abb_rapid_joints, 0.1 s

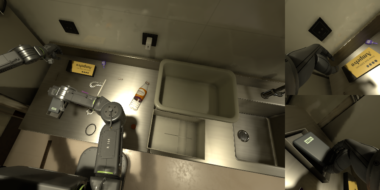R joints 77 -3 -99 75 71 -30 -5, 481 235 870, 22 17 -96, 4 98 19, 58, tips 14 6 105, 18 76 105, 3 76 105, -10 76 102, -23 72 92. L joints 106 43 -117 82 67 -41 53, 686 249 992, 17 0 -99, -99 3 -17, 11, tips 13 -23 104, 13 -56 106, 5 -36 62, -8 -34 55, -18 -33 50. Torso joints 701. Base. Camera 249 -282 1666, 38 2 -92, 16 -99 5
T_ROB_R: MoveAbsJ [77.4,-2.8,-99.4,74.8,71.4,-29.5,-5.4], vmax, fine, tool0;
T_ROB_R: g_MoveTo 57.8;
T_ROB_R: Set_thumb [13.6,5.9,104.7];
T_ROB_R: Set_index [17.5,76.3,105.4];
T_ROB_R: Set_middle [3.5,76.3,105.3];
T_ROB_R: Set_ring [-10.2,76.1,102.0];
T_ROB_R: Set_little [-23.5,72.1,92.0];
T_ROB_L: MoveAbsJ [105.9,43.1,-116.8,82.0,66.6,-40.8,53.4], vmax, fine, tool0;
T_ROB_L: g_MoveTo 10.7;
T_ROB_L: Set_thumb [13.0,-22.7,104.3];
T_ROB_L: Set_index [12.7,-55.8,105.6];
T_ROB_L: Set_middle [5.5,-36.1,62.2];
T_ROB_L: Set_ring [-8.2,-33.6,55.1];
T_ROB_L: Set_little [-18.1,-33.0,49.7];
Set_torso [701.2];
Set_base [0.0,0.0,0.0];

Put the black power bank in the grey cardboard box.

T_ROB_R: MoveAbsJ [76.0,-4.9,-98.3,72.1,70.0,-34.8,-5.4], vmax, fine, tool0;
T_ROB_R: g_MoveTo 43.1;
T_ROB_R: Set_thumb [15.6,44.7,94.6];
T_ROB_R: Set_index [17.8,54.8,104.2];
T_ROB_R: Set_middle [3.7,62.8,103.3];
T_ROB_R: Set_ring [-10.0,70.3,102.1];
T_ROB_L: MoveAbsJ [105.9,43.1,-116.8,82.0,66.7,-40.9,53.3], vmax, fine, tool0;
T_ROB_L: g_MoveTo 10.8;
T_ROB_L: Set_thumb [12.9,-22.8,104.3];
T_ROB_L: Set_index [12.7,-55.6,105.5];
T_ROB_L: Set_middle [5.4,-36.3,61.7];
T_ROB_L: Set_ring [-8.2,-33.7,54.9];
T_ROB_L: Set_little [-17.5,-32.8,49.0];
Set_base [0.1,0.0,0.0];
